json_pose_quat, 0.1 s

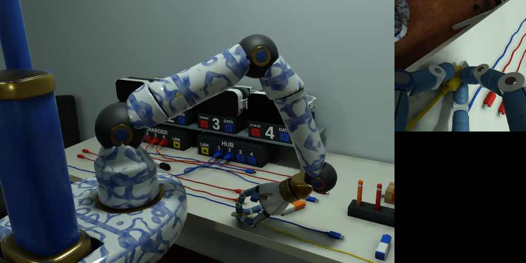R 321 -146 32, -11 81 -57, 81 40 42, 9, tips 0 -15 146, 6 4 143, -13 8 146. Base. Camera -518 -651 612, 75 57 -33, 59 -81 -6
{"arm": {"position": [0.321, -0.146, 0.032], "rotation": [0.255, -0.385, -0.798, -0.387], "gripper": 0.009, "thumb": [0.000, -0.015, 0.146], "index": [0.006, 0.004, 0.143], "middle": [-0.013, 0.008, 0.146]}, "base": [0.000, 0.000, 0.000]}

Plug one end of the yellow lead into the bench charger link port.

{"arm": {"position": [0.323, -0.142, 0.055], "rotation": [0.253, -0.390, -0.796, -0.389], "gripper": 0.000, "thumb": [0.000, -0.011, 0.144], "index": [0.006, 0.004, 0.142], "middle": [-0.008, 0.000, 0.143]}}
